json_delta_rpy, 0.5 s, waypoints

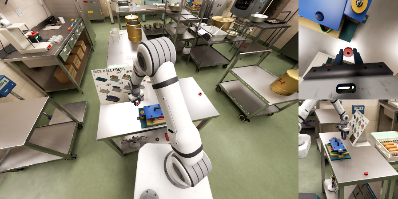R 490 277 60, 0 1 -100, -66 75 0, 31. Camera -1 154 735, 62 3 -78, 5 -100 0

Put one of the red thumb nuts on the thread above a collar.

{"arm": {"position": {"x": -82.5, "y": -43.7, "z": 65.1}, "rotation": {"roll": -0.2, "pitch": 0.2, "yaw": 14.9}, "grip": 0.19}}
